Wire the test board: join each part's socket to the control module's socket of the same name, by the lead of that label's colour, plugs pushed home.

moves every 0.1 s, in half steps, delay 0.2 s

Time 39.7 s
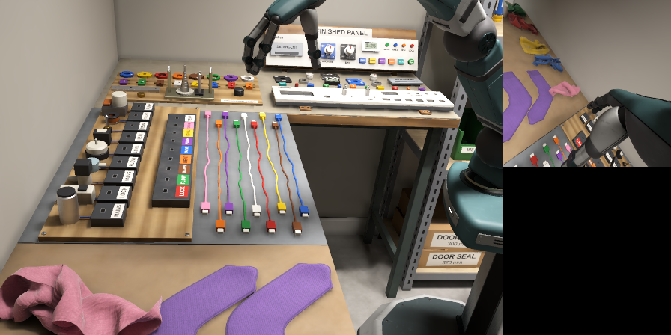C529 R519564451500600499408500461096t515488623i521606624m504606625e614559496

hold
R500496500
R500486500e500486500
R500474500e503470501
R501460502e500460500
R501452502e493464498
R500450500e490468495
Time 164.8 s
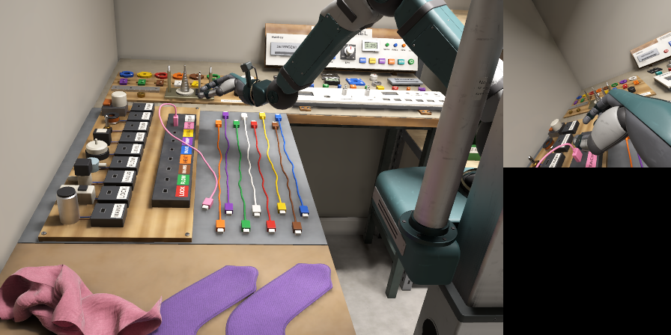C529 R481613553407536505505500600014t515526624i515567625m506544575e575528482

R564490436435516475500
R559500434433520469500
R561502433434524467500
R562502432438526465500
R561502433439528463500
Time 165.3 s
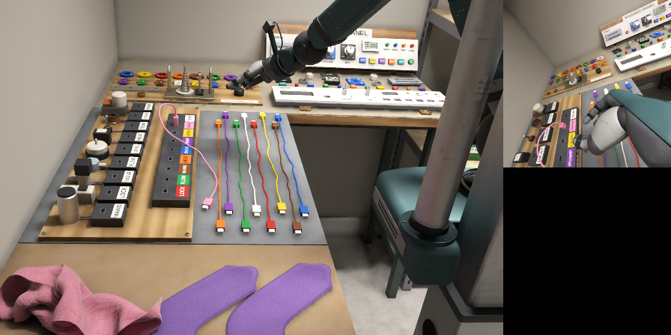C529 R498608539415552496522543587014t515526624i515567625m506544575e589514469

R561500433442532457500
R561500433445532454500
R559502434450532452500
R558502432454534449500
R558502432458534443500
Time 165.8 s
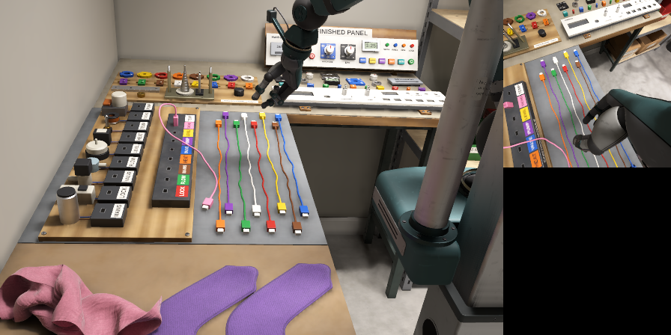C529 R517609519436575482565565540014t515526624i515567625m506544575e593510463

R559502434462532442500
R559504434466530438500
R557504434472526436500
R548504444479520442500
R537504456485514452500
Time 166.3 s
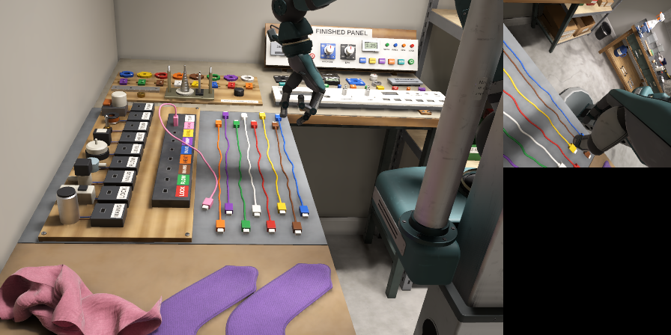C529 R534610500473591468596528498014t515526624i515567625m506544575e584515467

R521502477492508473500
R508500493497502491500
R502500499
hold
B499500500
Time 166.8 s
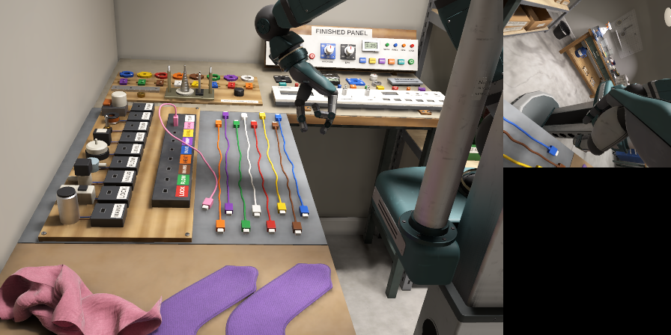C529 R542611492495592462599500488014t515526624i515567625m506544575e580518468

B490500500
B475500500
B462500501
B457500501
B463500501
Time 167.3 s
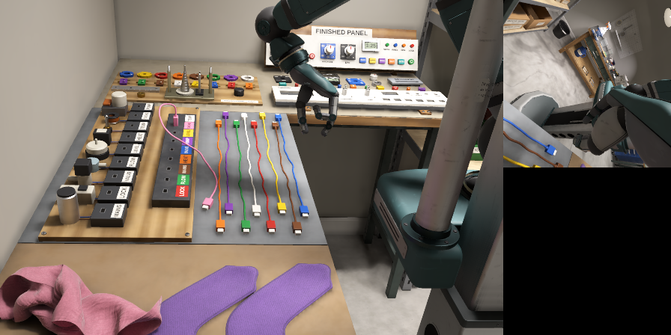C529 R542611489495592461599500488014t515526624i515567625m506544575e580518464

B476500501
B491500504
B500500512
B502500525
R499500498 B501500540
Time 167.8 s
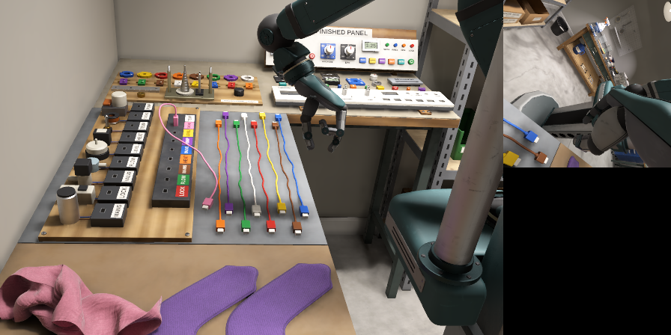C529 R542611471495592461599500489014t515526624i515567625m506544575e580518448

B500500553
B500500563
R499500498 B500500569
B500500573
B500500573
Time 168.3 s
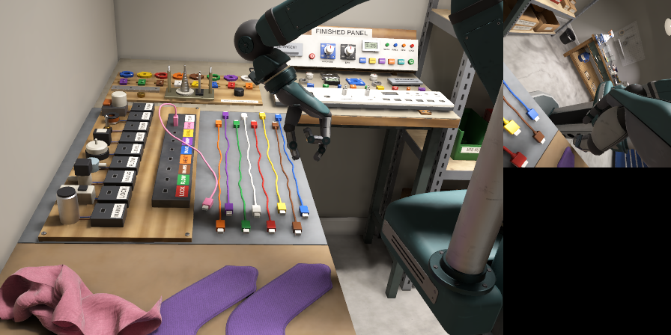C529 R533611459501592461600500504014t515526624i515567625m506544575e575518442

B500500571
B500500564
B499500554
R501500502 B499500543
B500500530
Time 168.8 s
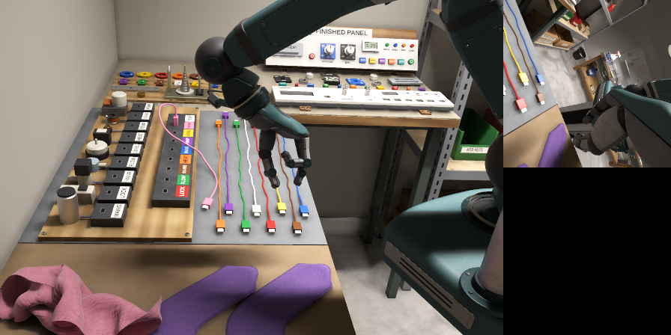C529 R522611431513592463595500532014t515526624i515567625m506544575e566518426

B500500516
R500500504
hold
hold
hold
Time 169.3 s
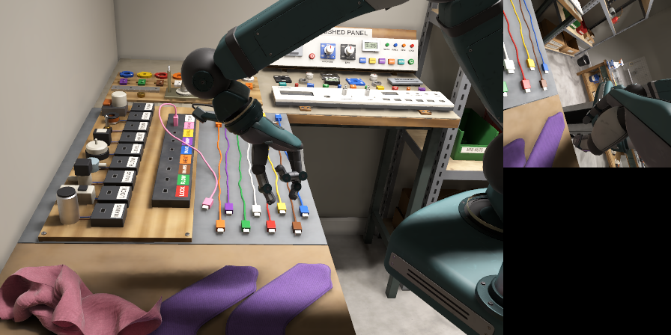C529 R520611424515592464592500539014t515526624i515567625m506544575e565518422

hold
R499502503
R488510519500506500500
R474520539500512500500
R458532565500516500500
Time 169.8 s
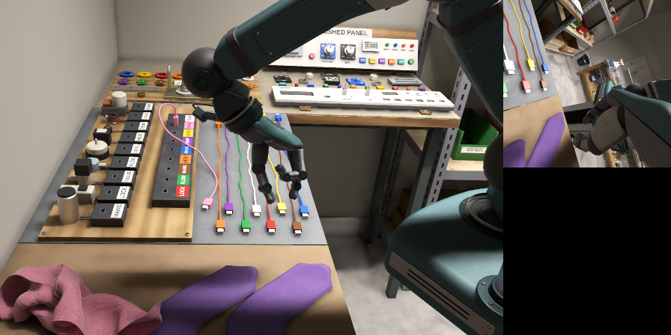C529 R519612425515592464593500538014t515526624i515567625m506544575e564519423

R445542582500520500500
R439546590500522500500
R440548592501520502500
R441548590501518502500
R441548590501518502500
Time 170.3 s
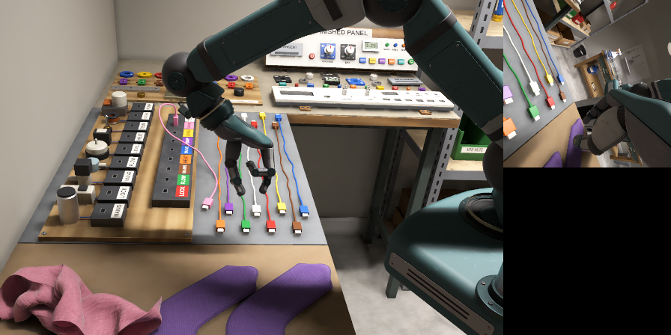C529 R507621444510592462597499523014t515526624i515567625m506544575e553529433

R438548591501516502500
R439546589501514502500
R448540574501512502500
R461532557503510501500
R478518532
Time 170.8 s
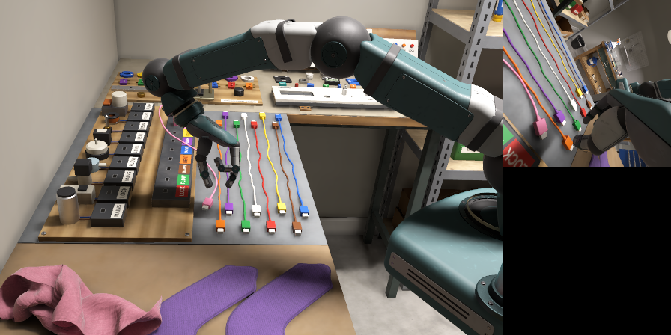C529 R490634470503592461600500508014t515526624i515567625m506544575e539561451

hold
hold
hold
R499512503500500500500
R500524504
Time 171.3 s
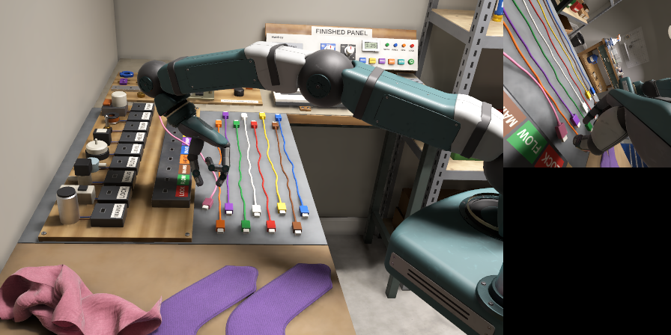C529 R487637474502592461600500505014t515526624i515567625m506544575e537570453

R500534506500502500500
R500536506
R500534504
R498526501
R500520500
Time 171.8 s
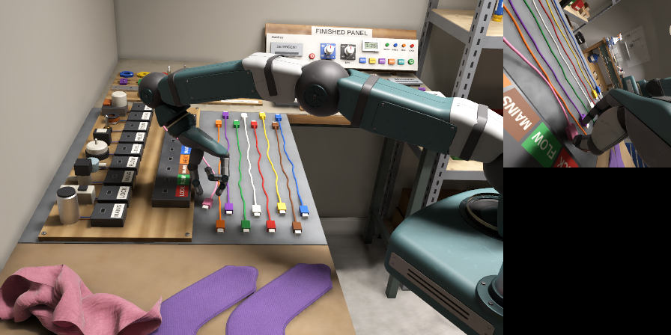C529 R487645475502592461600500504014t515526624i515567625m506544575e537576454

R500516500
R500512500
R500508500
R500504500
hold
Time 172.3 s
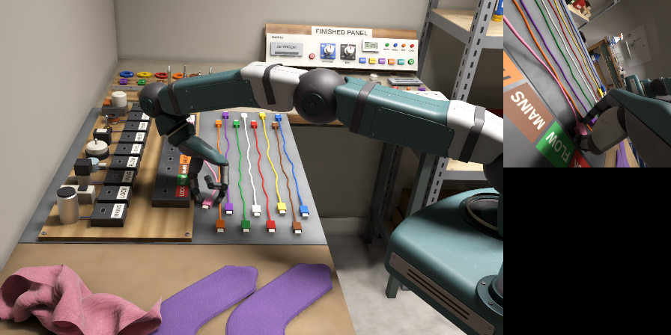C529 R487649475501592461600500504013t515527624i515567625m506544575e536579454

hold
Rt500504500i500496500
hold
Rt500504500i500495500
Rt500504500i500495500
Rt500504500i500495500
Rt500501500i500498500
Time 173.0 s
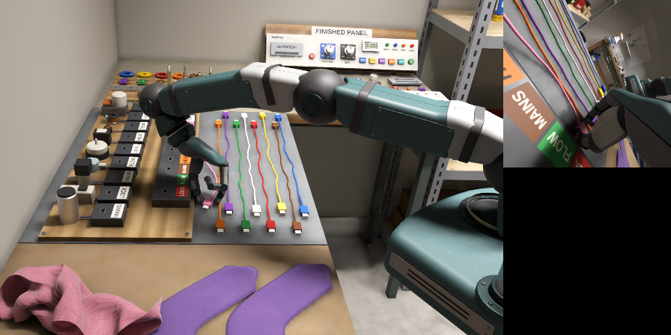C529 R487649475502592461600500504009t515530624i515564625m506544575e536579454

Rt501505498i501493497m500500499
R500502500t501511497i502488496m500500497
Rt502514495i503486495
Rt502512496i502489496m500500497
Rt501511497i501491497m500500497
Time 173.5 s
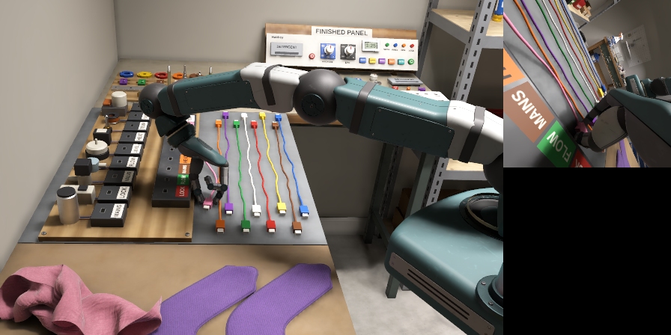C529 R487649475502592461600500504006t515532624i516561625m506544573e536579454

Rt501512497i501489497m500500497
Rt501507498i501494498m500500497
Rt502505499i501496499m500500497
Rm500500497
R500498500m500500497
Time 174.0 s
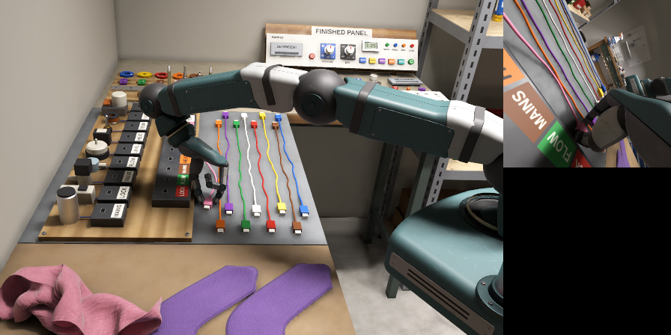C529 R487649475502592461600500504006t515532624i516561625m506544568e536579454

R500494500t501508498i500494499m500500497
R500484500t501506498i500495499
R500470500
R501454504502500506500
R503440509501496515500
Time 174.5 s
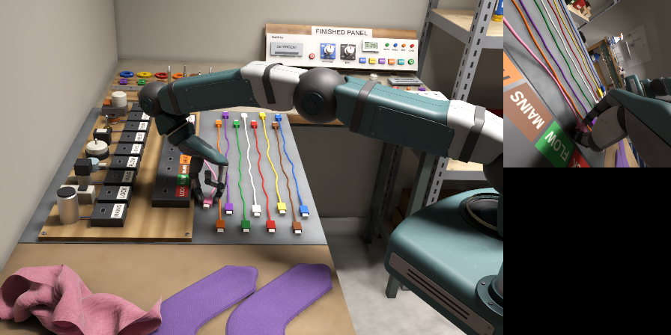C529 R486647475502592461600500504006t515532624i515561626m507544564e537577454

R506432517501492525500i501494498
R509434524502488535500
R508436529505484543500
R508436529508482544500
R509442524510482539500t501508498i501493498
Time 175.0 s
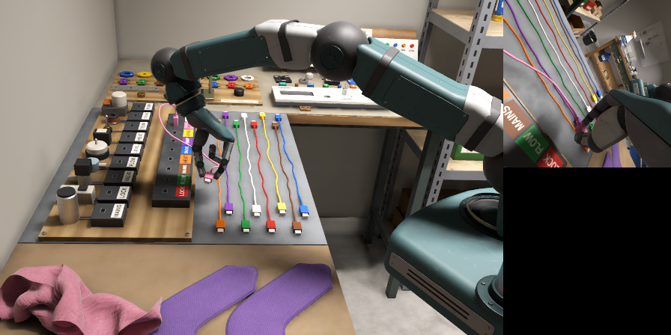C529 R487631480484591462597521511006t516532624i516561625m507544564e547548454

R507452519509486531500t501506498i501495498m500501499
R503468514508490521500t500506499
Rm500500501
hold
hold
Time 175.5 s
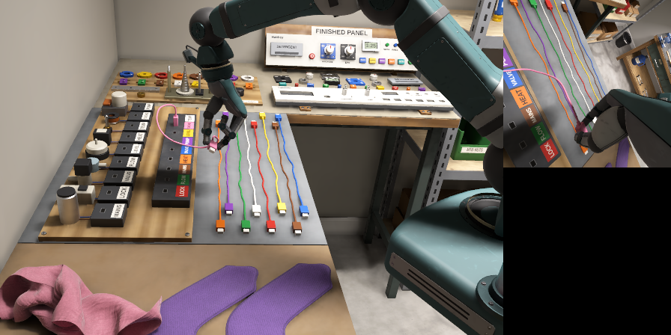C529 R488618486463586465585547526007t515532624i516561625m507545563e558532451

hold
B500500497
B500500487
B500500472
R501498504 B500500456
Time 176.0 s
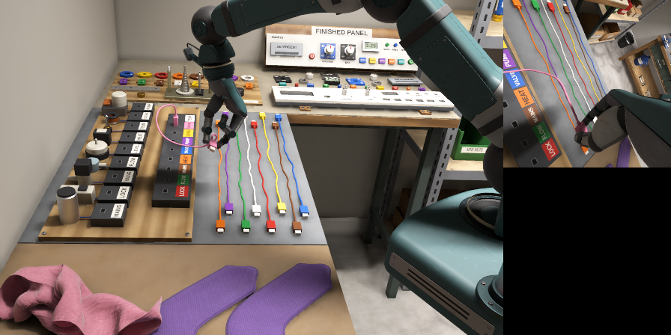C529 R488619486463586465585547525006t515532624i516561625m507545565e558532451

B500500444
R503500503 B500500436
B500500430
B500500427
B500500426
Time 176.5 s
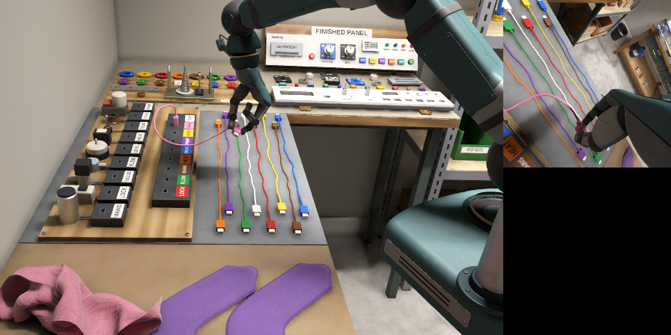C529 R503619507458586472588547511006t515532624i516561625m507545565e566532461

B500500430
B500500437
B500500447
B500500459
B500500472
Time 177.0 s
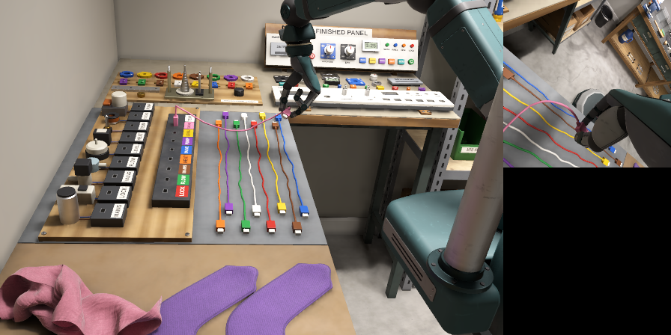C529 R537619536452586485587547486006t515532624i516561625m507545565e585532475

R497500499t502506498i500495499 B500500487
R495500498 B507500498
B522500502
B536500502
B541500501
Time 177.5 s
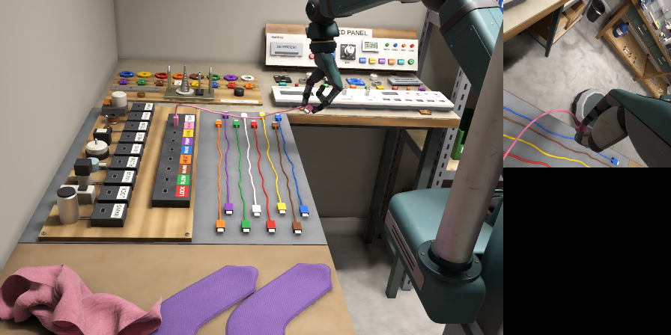C529 R546618542451586489586547480006t515532624i515562625m507545565e589532478

B536500501
B522500501
B507500504
B499500514
B498500529
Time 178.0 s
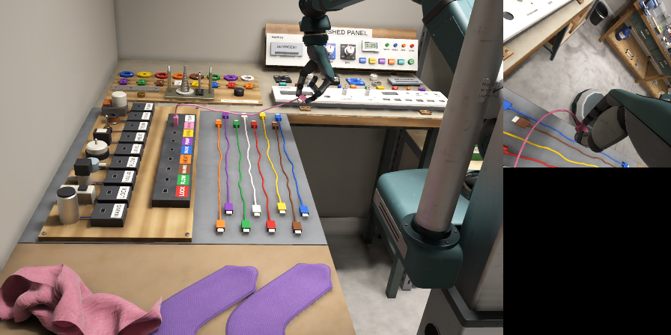C529 R543619560451586488586546480006t516533624i515562625m507545565e587532495

R497500499 B499500544
B500500556
B500500566
R499498496 B500500571
B500500573
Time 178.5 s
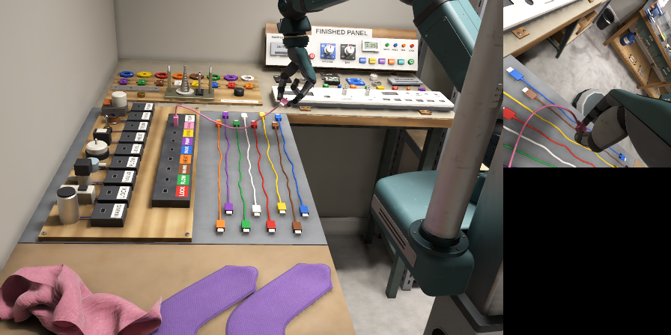C529 R525619547453586481588547493006t516533624i515562625m507545565e575532488

B500500571
R500500500t500504499 B500500566
B500500557
R501500502 B500500545
B500500531
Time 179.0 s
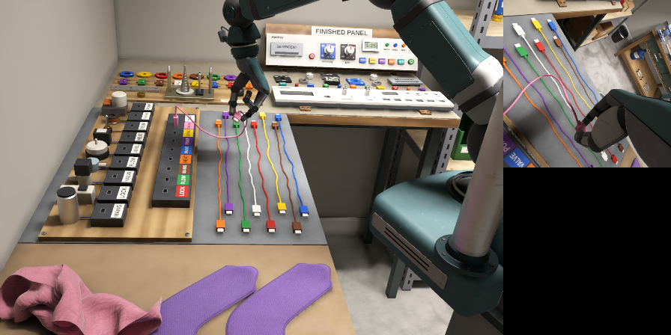C529 R498618520459586471587546514006t516533624i515562625m507545565e563532477

R503500503 B500500516
R504500505
hold
hold
hold
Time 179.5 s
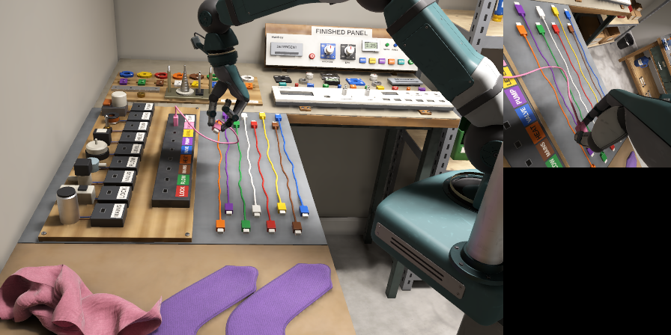C529 R489619508462586467586547523006t516532624i515562625m507545565e558532471

R501500504501500502500
R502500523502500506500
R502498546504500511500
R502498574509498520500
R502498593513498525500
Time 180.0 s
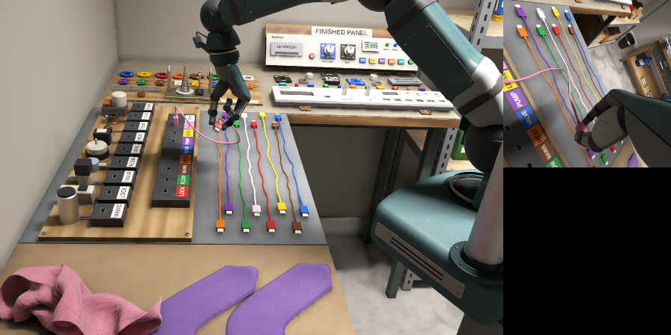C529 R490619510460586467585548523006t516532624i515562625m507545565e559532471

R504496603518498525500t499506498i501493498m500500499
R503496606520496525500t500508498i502491498
R502498604522494524500t500509497i501490497
R502498604523494521500t501511497i502489497m500500499
R503496606525494521500t501512496i502488496
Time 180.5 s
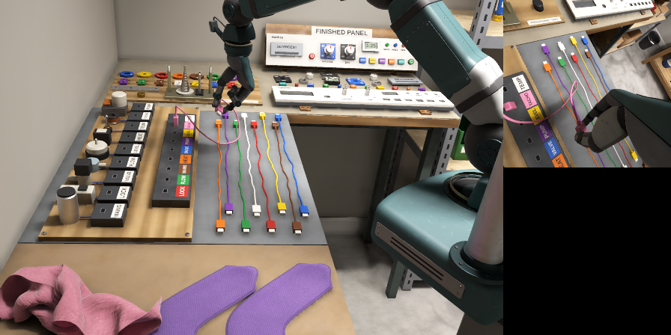C529 R490618537443579478571561534006t515532624i516561625m507545564e565533481

R503496607527494520500t501513496i502487496
R503498606526494518500
R501498606528492518500
R492498599532488518500
R483494587539484518500
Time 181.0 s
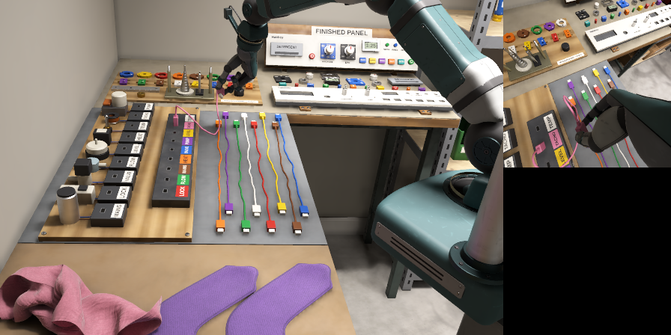C529 R489617563432572489559563550005t514533623i516561625m507545563e567537488

R468492559540480517500
R455492529542476516500
R444492505544474516500
R440492494545472513500
R438494489545474511500
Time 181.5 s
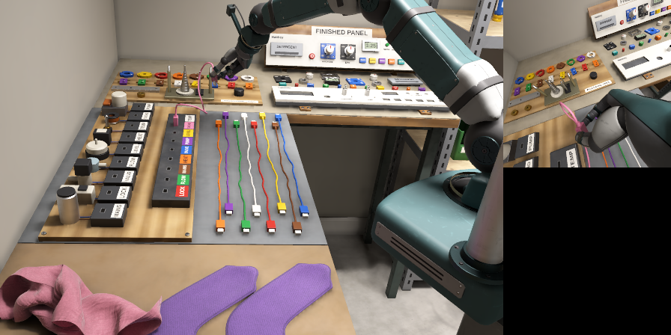C529 R481615582422562500537547580005t514533623i515561625m507545563e566542492

R435498486543476512500t503513497
R427506480543476512500
R416516475543476512500
R412534470538478511500
R415546467529482509500
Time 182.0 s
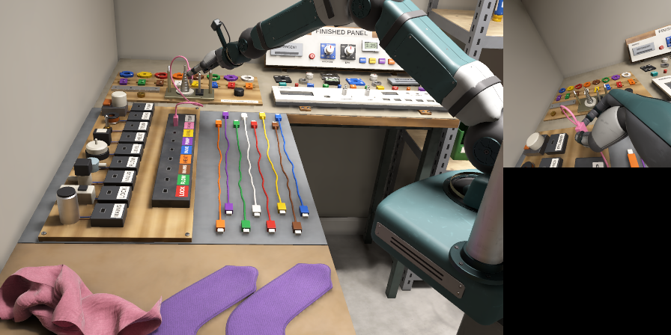C529 R463615578415553504512512599005t515533624i515561625m507545563e559549491

R427544469520486508500
R446534475515490505500
R471518485508494504500
R492506495t502511496i502489496
R499498498501500502500t501506498i501494498
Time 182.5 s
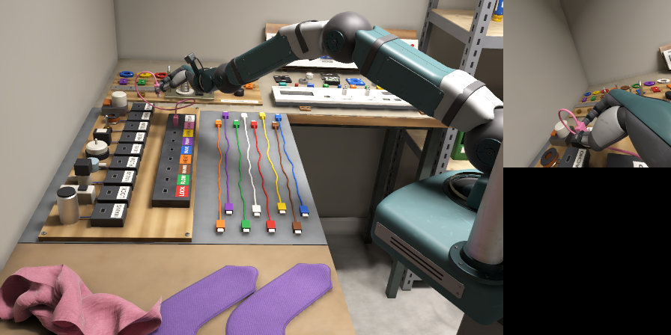C529 R444624571412547503498491600005t515533624i515561625m507545563e551564491

Rt501505499i501495499
R500500500m500500501
R498502501
R489514500t501506498
R478526499497498499500
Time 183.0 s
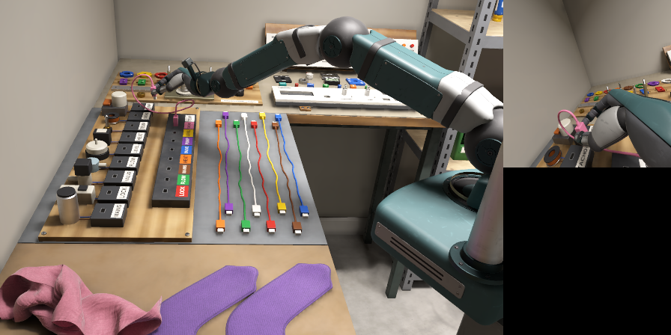C529 R443624571412547503498490599006t515532624i516562626m507545563e551564491

R468540499497498499500
R461546497497496499500
R463538499i500493498
R468524501t501505499i500494498
R475510501501498502500
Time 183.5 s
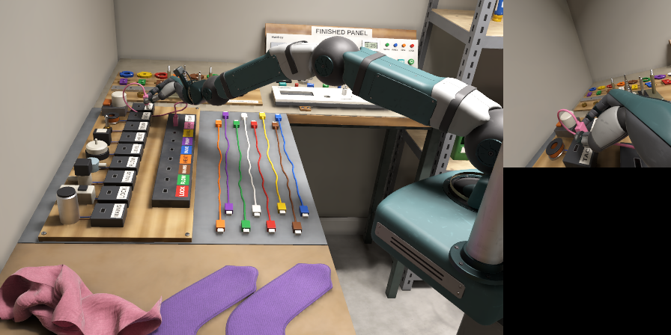C529 R436633570412548500495492600006t515532624i516562626m507545564e547580491

R478506499t501506498i501494498
R483502500
R489502498t501508498i501493498
R493500498t501506499i501495499
R498500501500500500500
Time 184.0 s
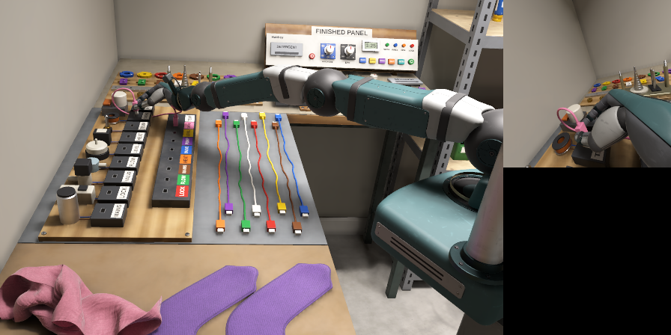C529 R430636570412547498494492600006t515532624i515561625m507545564e546591490

hold
hold
R500504500
R500506500501500502500
R500506500t501506498i501493498
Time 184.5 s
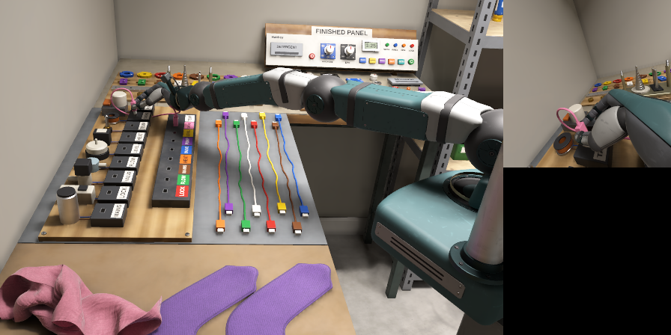C529 R429636570412547498494492600006t515533624i516562626m507545564e546594490

R500506500t501507498i501492498
R500506500t501509497i501490497
R500506500t501510497i501489497m500500499
Rt502512496i502488496
R498504501t502513496i502487496
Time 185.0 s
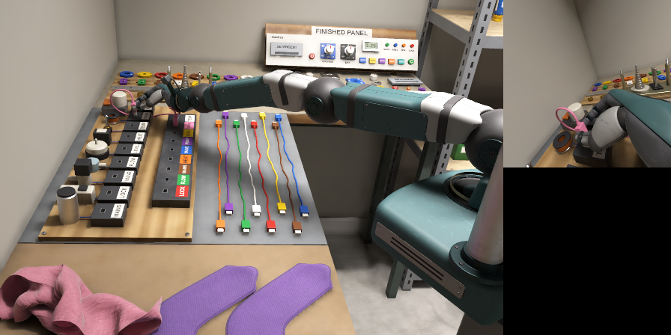C529 R429637570412547498494492600005t515533624i515561625m507545564e546595490

R500504500500500500500
R503504501
R504502500502500499500
hold
R503502501
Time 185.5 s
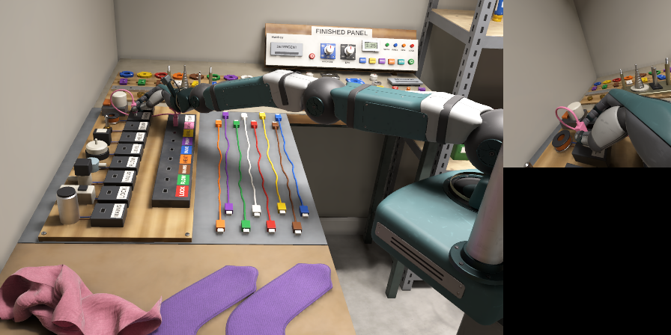C529 R430637570412548498494492600005t516533624i515561625m507545563e546593490

R501502502500500500500t501511496i502488496
R500504500t501513496i502487495
hold
R500504500i502487496
hold
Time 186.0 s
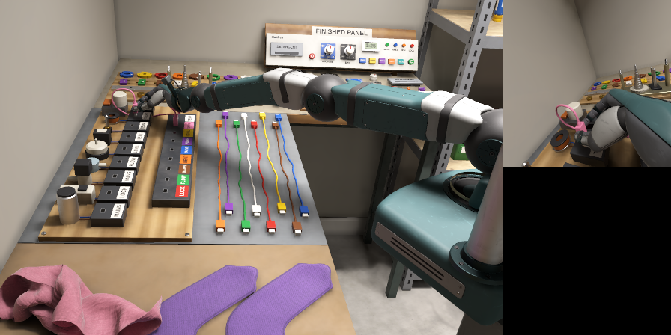C529 R430638570413549498494492599005t516533624i516561625m507545563e546593490

hold
hold
R501506497t500515495i502485494
R500508496
R500508496
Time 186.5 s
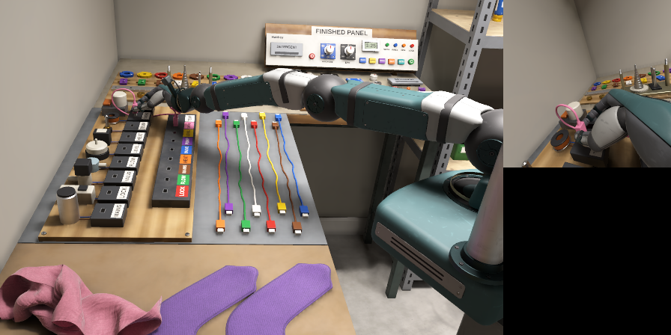C529 R430638570413549498494492599005t516533624i515561625m507544563e546593490

R499510496i503485495
R499510498
R500512500
R500512500
hold
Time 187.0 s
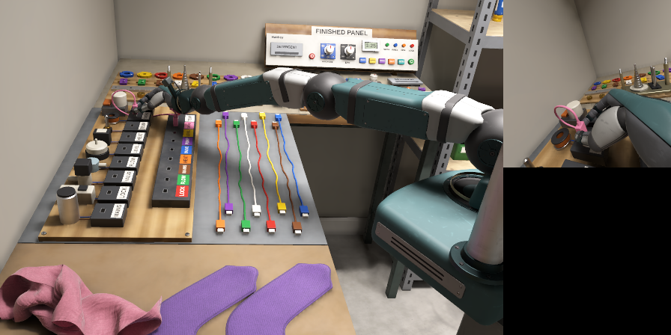C529 R430638570413548498493492599004t516533624i517561625m507544563e546592490

R500512500
hold
hold
R500514500t502520493i502480493
R500516500t502521492i502479492
hold
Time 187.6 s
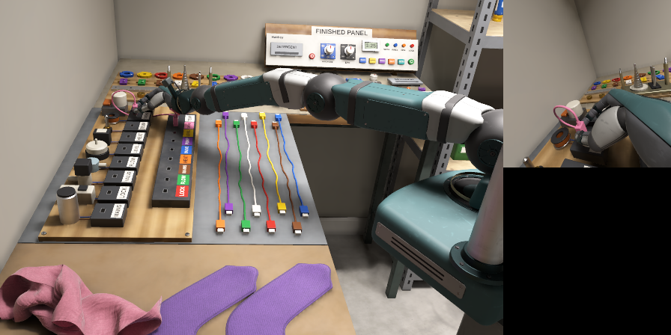C529 R430639569413549498493492599004t516533624i517561625m507544563e546593490

R499518498i504478491
hold
R499520498
hold
R497522499
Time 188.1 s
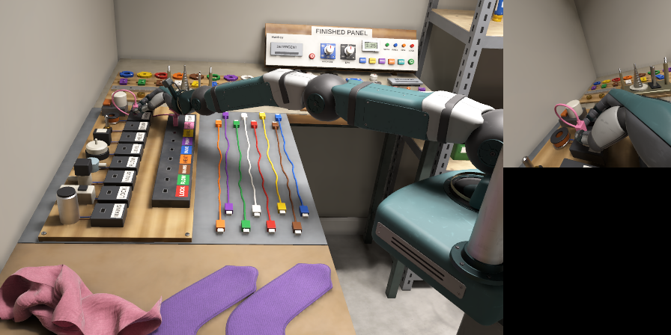C529 R430639570413548498493492599004t516534624i516561625m507544563e546593490

R497522499
R499522498
R499522498
hold
hold
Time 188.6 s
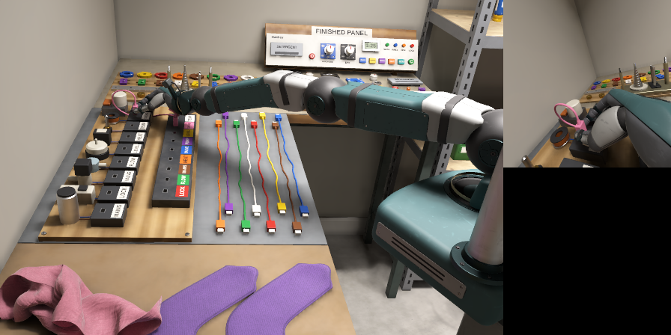C529 R430639570413549498493492599003t517534623i516561625m507544563e546594490

R499510498t499510497i501489497
R500500500t499500500i500499500
R500500500t500498500i500502500
R500500500t500496500i500504500
Rt501497500
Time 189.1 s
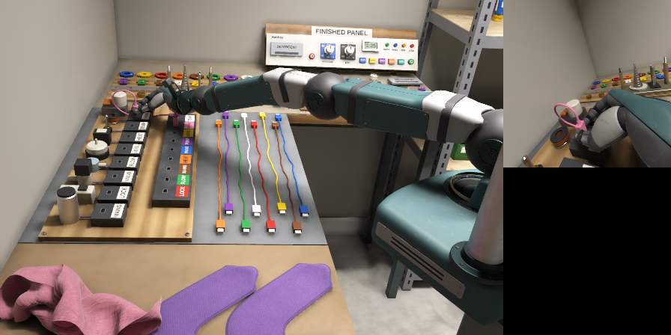C529 R430639569413549498493492599005t517534624i516562626m507544563e546592490

R501500502
R500492504
R498482505t500499500
R498476505t499499500m500499503
R500476504t499498501m500499506
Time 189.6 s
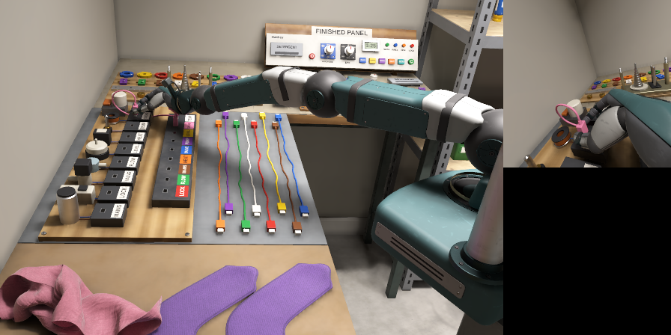C529 R430638569413549498493492599010t517530624i516566626m507544563e545591490

R501484504t499498501m500500506
Rt499498501i500501500m500500507
Rt499499500
R500500500m499499503
Rt499506500i500494500m499500503
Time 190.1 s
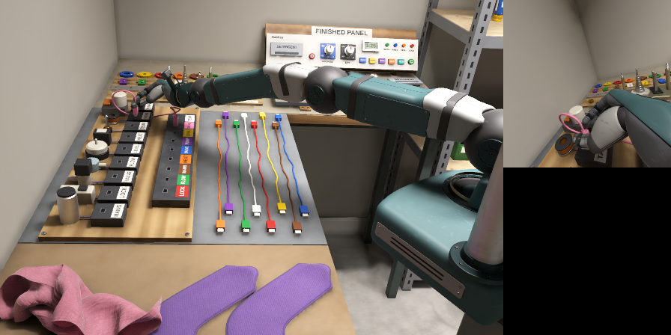C529 R430634570413548498493492599013t516527625i516567626m507543571e546589490

Rt499506500
Ri500494500
Rt500506500i500494500
Rt500502499i500497499
Rt501507498i501492498m500500498
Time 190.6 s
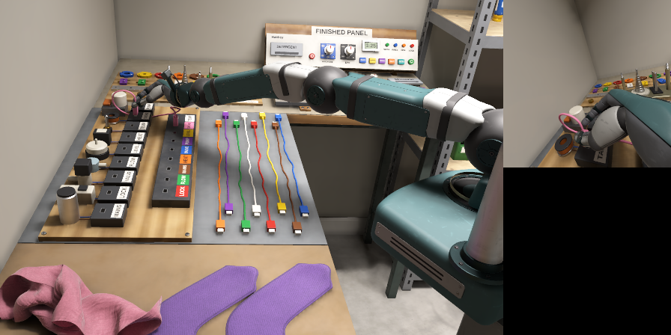C529 R430634570413548498493492599004t515533625i516561626m506543575e546589490

Rt500503499i500496499m500500499
Rt500508498i501492498m500500498
Rt501512496i502489496m500500497
Rt500507498i501494498
Rt500504499i501496499m500500497
